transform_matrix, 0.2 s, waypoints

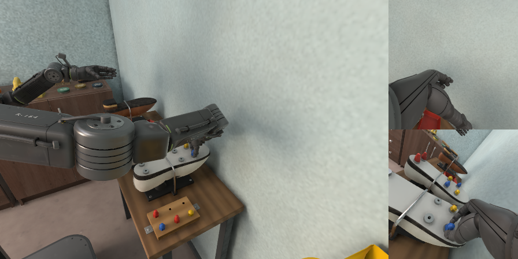R 607 -280 135, 0 0 -100, 31 95 -1, 6, tips 13 26 105, 13 54 106, 6 36 63, -8 33 55, -18 33 50. L 498 202 301, 51 -85 -9, -86 -52 2, 81, tips 13 10 103, 18 -89 104, 3 -89 105, -11 -90 102, -24 -88 86. Base. Camera 238 -736 592, 53 66 -53, 79 -61 3
right matrix: -0.950 0.313 -0.004 0.607 0.313 0.950 -0.004 -0.280 0.002 -0.005 -1.000 0.135; gripper: 0.006; thumb: 0.013 0.026 0.105; index: 0.013 0.054 0.106; middle: 0.006 0.036 0.063; ring: -0.008 0.033 0.055; little: -0.018 0.033 0.050
left matrix: 0.067 -0.856 0.513 0.498 -0.066 -0.517 -0.853 0.202 0.996 0.023 -0.092 0.301; gripper: 0.081; thumb: 0.013 0.010 0.103; index: 0.018 -0.089 0.104; middle: 0.003 -0.089 0.105; ring: -0.011 -0.090 0.102; little: -0.024 -0.088 0.086
base: 0.000 0.000 0.000

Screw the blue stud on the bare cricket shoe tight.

right matrix: -0.888 0.460 -0.003 0.607 0.460 0.888 -0.002 -0.279 0.002 -0.003 -1.000 0.135; gripper: 0.000; thumb: 0.014 0.043 0.098; index: 0.016 0.036 0.099; middle: 0.006 0.036 0.061; ring: -0.009 0.033 0.053; little: -0.017 0.033 0.049
left matrix: 0.065 -0.856 0.513 0.496 -0.066 -0.517 -0.854 0.202 0.996 0.022 -0.090 0.301
